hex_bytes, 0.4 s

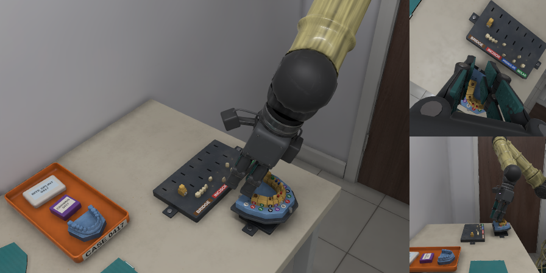R 38 528 527, -35 93 14, 37 0 93, 21. Base. Camera 635, -4 63 77, 100 6 0

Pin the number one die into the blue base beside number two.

99A7DE86E9348194F8D0E800800800
